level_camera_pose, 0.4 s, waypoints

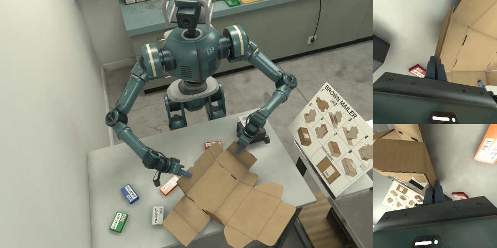R -79 1167 693, 70 71 4, -62 59 52, 3. L 166 1192 831, -36 92 -14, -52 -32 -79, 2. Base. Camera 1284, -6 76 65, 100 8 0
R480792423570571504438559552003 L542798458464592486448468421002 B500500500

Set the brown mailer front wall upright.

R481801420566574512432552552000 L536804457492599488442486420000
